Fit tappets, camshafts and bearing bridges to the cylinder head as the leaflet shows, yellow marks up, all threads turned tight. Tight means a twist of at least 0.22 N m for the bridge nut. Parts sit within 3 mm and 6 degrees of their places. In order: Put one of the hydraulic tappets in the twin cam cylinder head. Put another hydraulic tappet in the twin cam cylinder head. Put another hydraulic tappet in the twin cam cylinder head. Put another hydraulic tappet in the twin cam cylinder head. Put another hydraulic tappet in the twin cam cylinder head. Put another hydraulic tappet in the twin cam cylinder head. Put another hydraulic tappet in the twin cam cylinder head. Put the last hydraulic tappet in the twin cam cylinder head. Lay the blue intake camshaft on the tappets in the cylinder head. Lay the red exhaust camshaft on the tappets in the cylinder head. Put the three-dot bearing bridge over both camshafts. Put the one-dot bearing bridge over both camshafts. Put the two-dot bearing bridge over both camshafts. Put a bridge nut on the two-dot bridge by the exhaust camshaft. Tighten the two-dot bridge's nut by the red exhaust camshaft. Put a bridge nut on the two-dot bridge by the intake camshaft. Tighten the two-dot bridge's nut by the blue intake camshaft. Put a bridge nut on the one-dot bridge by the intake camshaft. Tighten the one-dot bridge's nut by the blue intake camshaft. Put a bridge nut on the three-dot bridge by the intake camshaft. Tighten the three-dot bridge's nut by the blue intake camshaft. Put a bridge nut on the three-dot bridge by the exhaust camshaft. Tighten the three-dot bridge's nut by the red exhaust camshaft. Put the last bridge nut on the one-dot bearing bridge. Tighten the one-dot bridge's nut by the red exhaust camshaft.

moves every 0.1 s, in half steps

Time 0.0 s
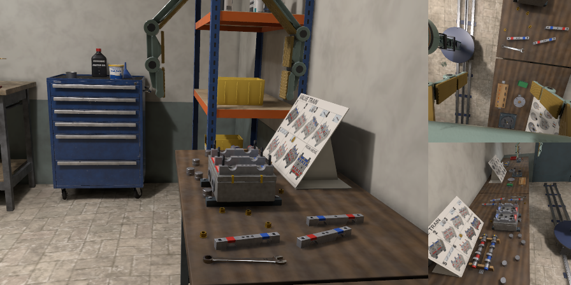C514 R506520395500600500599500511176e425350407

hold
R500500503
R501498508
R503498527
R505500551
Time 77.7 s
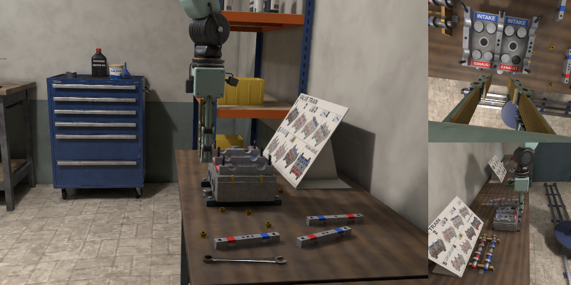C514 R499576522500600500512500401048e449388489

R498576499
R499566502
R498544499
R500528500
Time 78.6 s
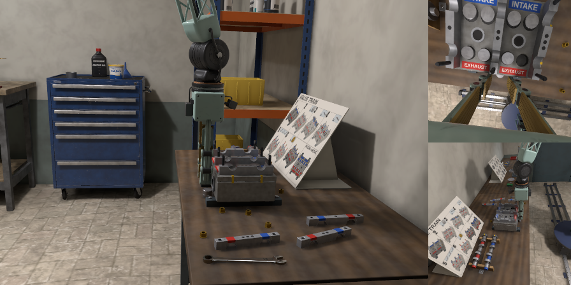C514 R499590522500600500512500401048e456399494

hold
hold
R500506500
R497514500
R497524500
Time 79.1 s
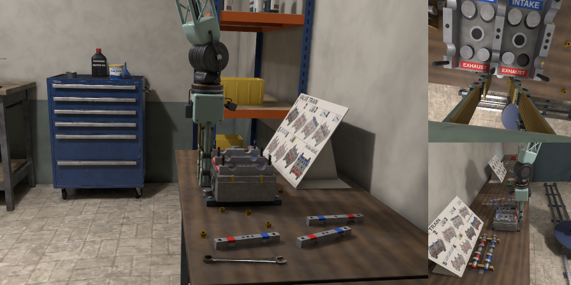C514 R498592522500600500512500401048e457400494

R497526500
R500526500
R500524500
R500520500
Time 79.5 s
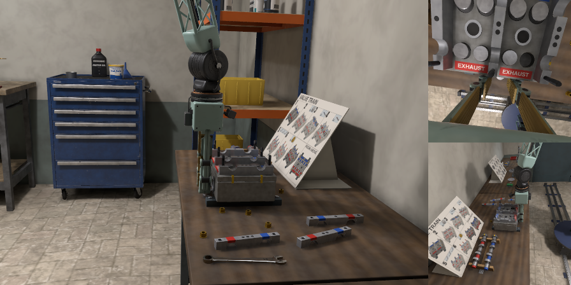C514 R498598522499600500512500401048e459405496

R500512500
hold
hold
R500500500501500498470
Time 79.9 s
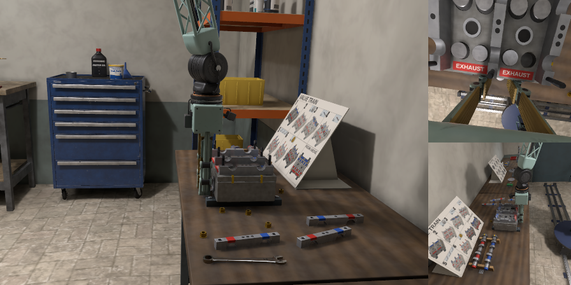C514 R498599522500600500512500401048e460406496

hold
hold
hold
hold
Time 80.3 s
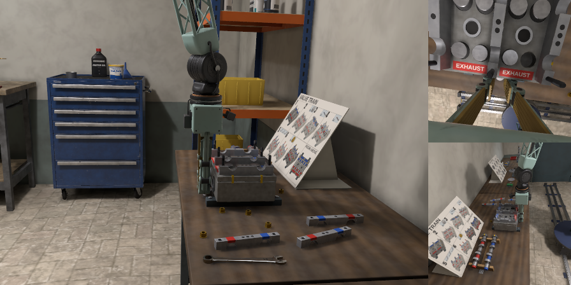C514 R498599522500600501512501401027e460405496

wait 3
R497500500
R493500503
R492500504
R493498503
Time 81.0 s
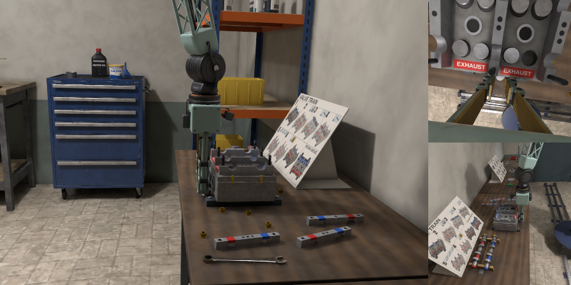C514 R497599522500600501512501401027e459405497

R496492502
R499478502
R502452501
R501426498499500502500
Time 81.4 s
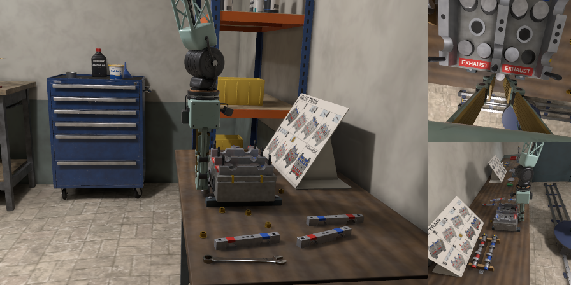C514 R497594523501600501512501401027e457401495

R501406498499502502500
R503400500499508502500
R508398496499520502500
R515402493499534502500
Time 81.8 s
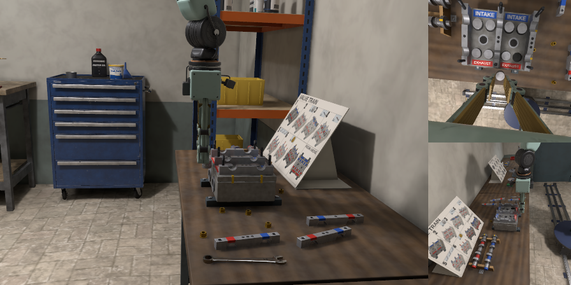C514 R497573522501600501505501400027e448386489

R523416492499552502500
R529434491499566502500
R533462489499574502500
R534484487499576502500
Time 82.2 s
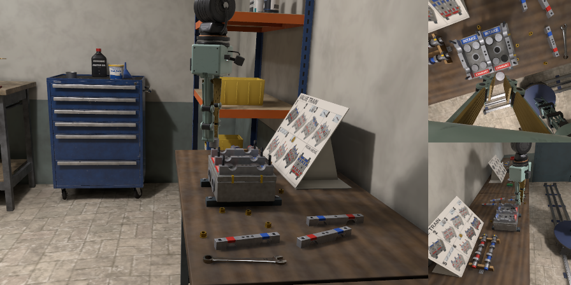C514 R503559520500600500461500408027e444379483

R537498487500576500500
R535502489500576500500
R534504487500576497500
R534512487500574497500
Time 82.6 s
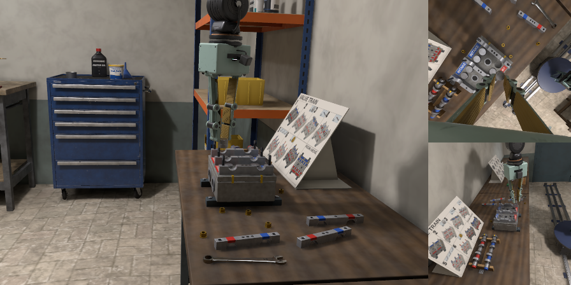C514 R510559517499600500418499443027e448382481

R530528489500566497500
R524542490501556498500
R516550495501540498500
R511544495500526497500
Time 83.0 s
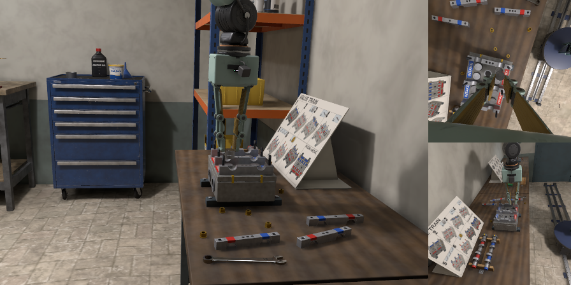C514 R515567515499600500402499481027e454388481

R507536497500514497500
R503526500
hold
R500504500500500500500
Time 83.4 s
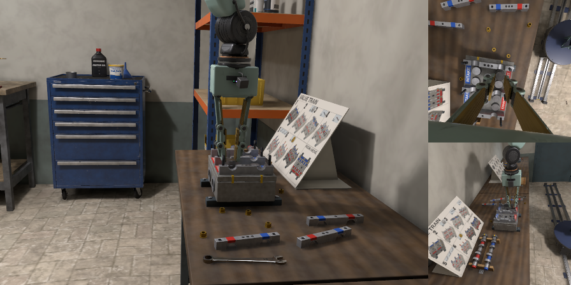C514 R516573515500600500401500488027e457391482

R500500500
hold
hold
hold
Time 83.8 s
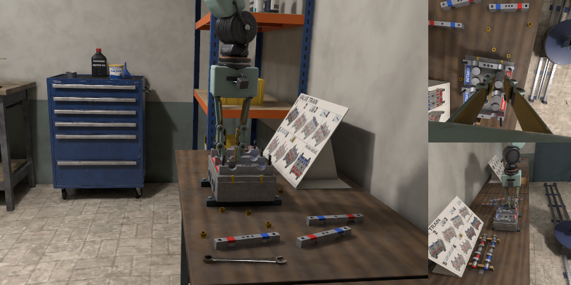C514 R516573515500600500401500488027e457392482

R500504500
R500510500
R500516500
R500518500
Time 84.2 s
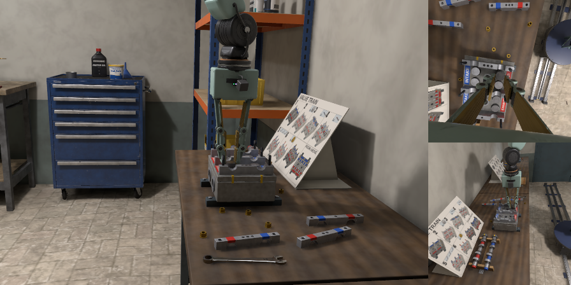C514 R516574515500600500401500488027e458393483

R500518500
R500518500
R500516500
R500510500
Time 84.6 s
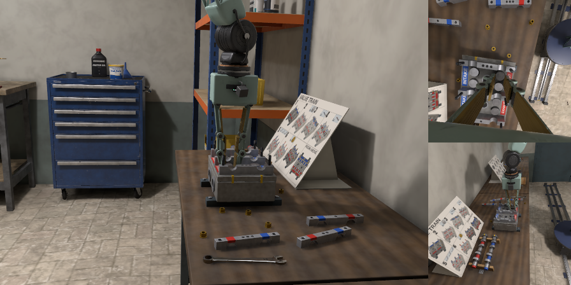C514 R516578515500600500401500488027e459395484

hold
hold
hold
R500498500500500500510
hold
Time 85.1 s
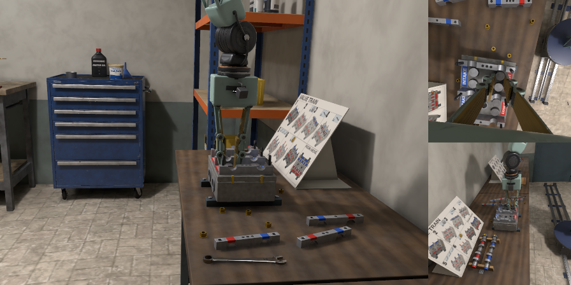C514 R516579515500600500401500488027e459396484

hold
hold
hold
hold
R500492500
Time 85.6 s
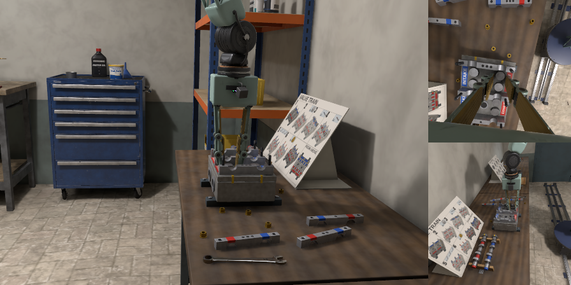C514 R516579515500600500401500488037e459396484

R500480500
R501452506500496500500
R501432516500492500500
R505422538500482500500
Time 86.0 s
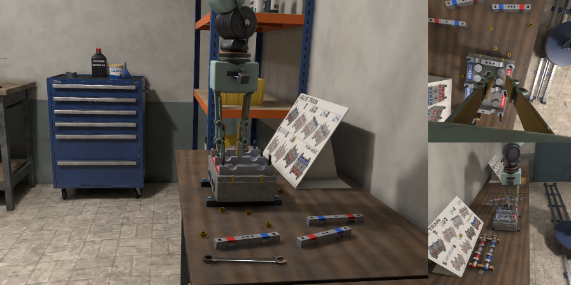C514 R516570517501600500401501485037e455390482

R508428560499470502540
R512452585499458502500
R513474601499450502500
R515494612500446500500
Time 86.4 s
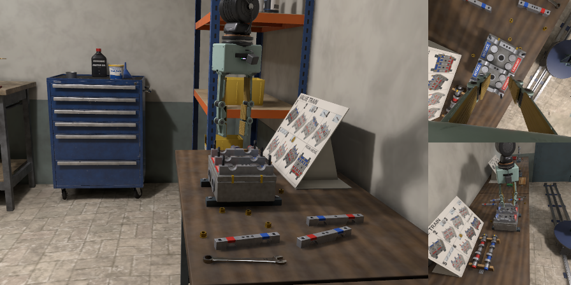C514 R519558536500600499411500454064e450389489

R516500615500444500500
R516502615501444498500
R517504613503444500500
R515502612504444498500
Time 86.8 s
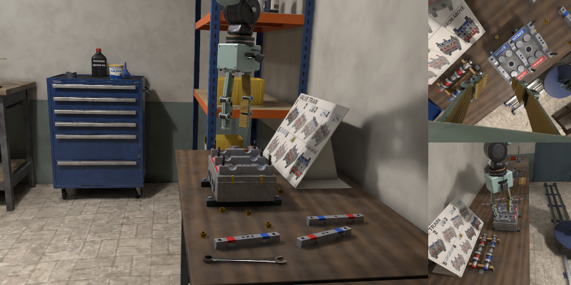C514 R522558560499600498437498422077e450399502

R517502613504446498500
R516502615504446498500
R517506613504444498500
R515512612504444498500
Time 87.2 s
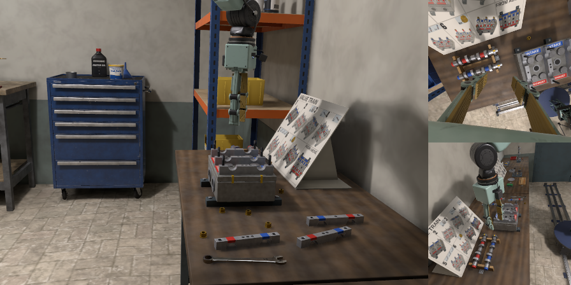C514 R526558583500600498473498404077e450412514

R516522608504446498500
R516548598504452498500
R515568582504460498500
R510578561504472498500
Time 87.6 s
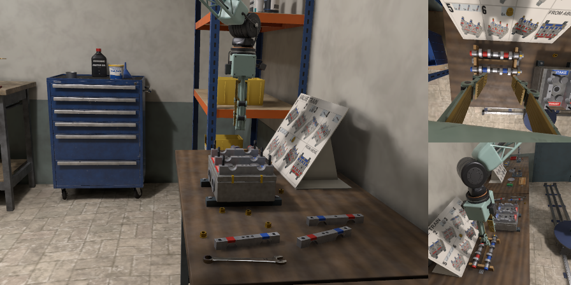C514 R528566601499600498503498400077e452433527

R506574539504482498500
R504558518
R503544507
R500524500504500498500
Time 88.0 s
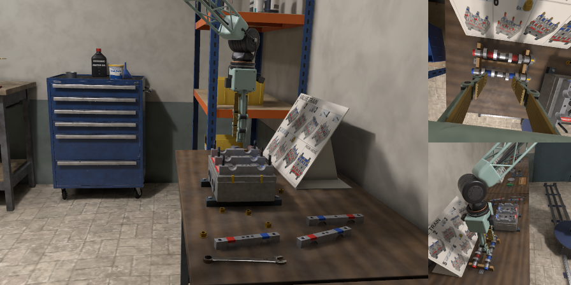C514 R529579606500600499511499401077e454445531

hold
R501502498
hold
hold
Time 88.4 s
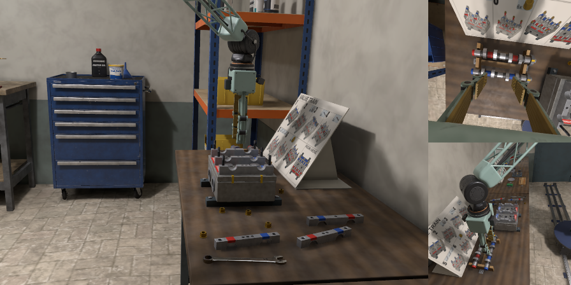C514 R529579606500600500512500401077e454444530

R500502500
hold
hold
R500508500
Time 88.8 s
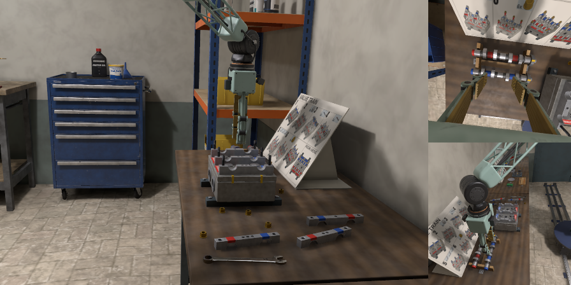C514 R529580606500600500512500401077e454444530

R500516500500498500500
R500528500
R500530500
R502532501
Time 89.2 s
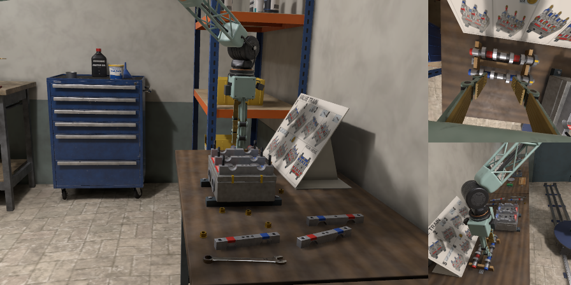C514 R529585606500600500512500401077e455448531

R502528501
R500522500
R498516499
hold
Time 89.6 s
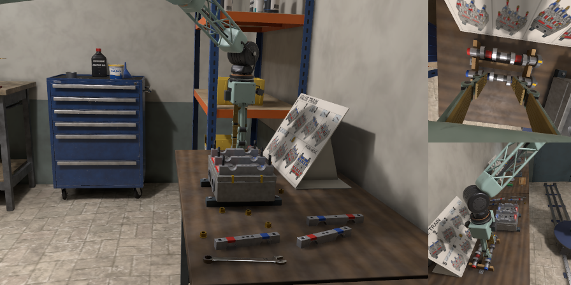C514 R529590606500600500512500401077e455451532

hold
hold
R500500500500500500479
hold
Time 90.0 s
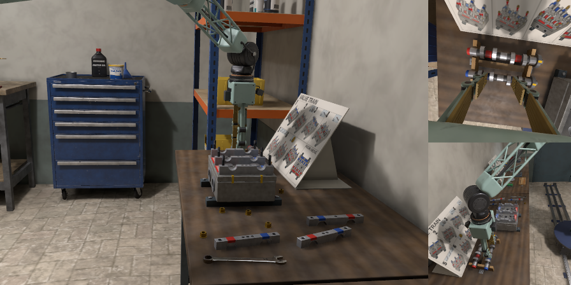C514 R529590606500600500512500401071e455451532

hold
R500498503
hold
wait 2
R500494503
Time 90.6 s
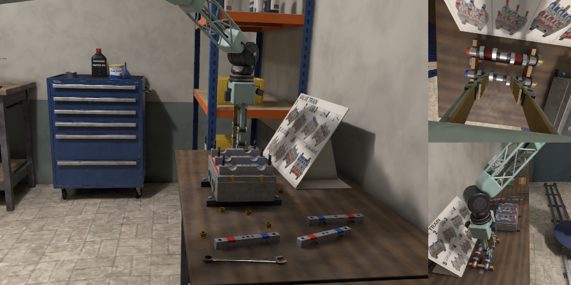C514 R529590606500600500512500401065e455451532

R500486503
R500466500
R501442498
R502418494
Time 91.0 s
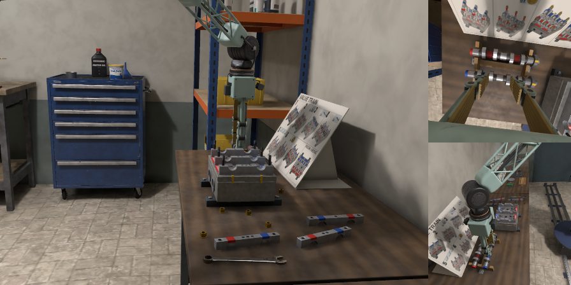C514 R529585606500600500512500401065e454447531

R501406488
R501402478
R502408467
R504416454
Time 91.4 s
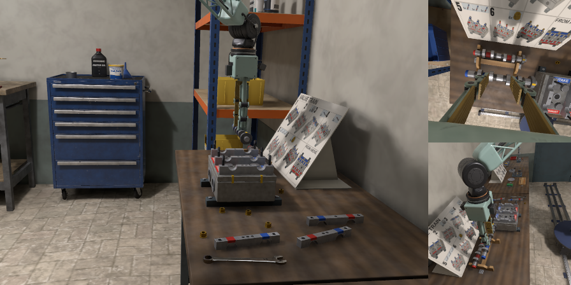C514 R530564600501600500513500401065e452432526

R504424444499500502500
R504436434
R504452426
R505470417
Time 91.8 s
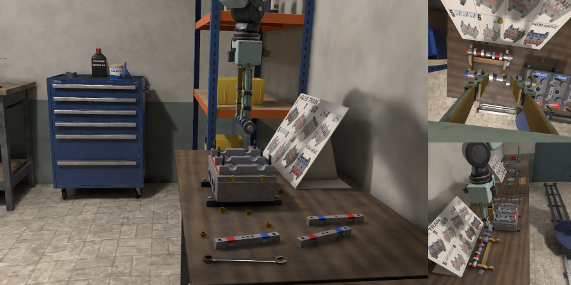C514 R531553586501600501513501401065e451416516

R505482412
R507492409
R508492407
R506492406
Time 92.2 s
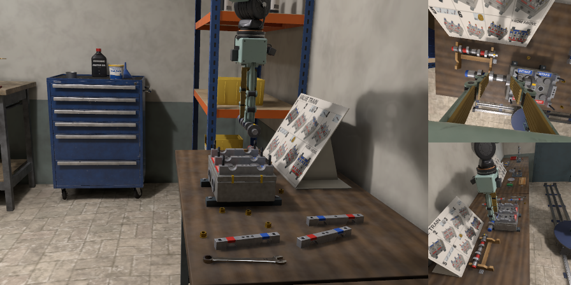C514 R532553567501600501513501401065e453406506

R505492405
R506494406
R507494409
R506494413
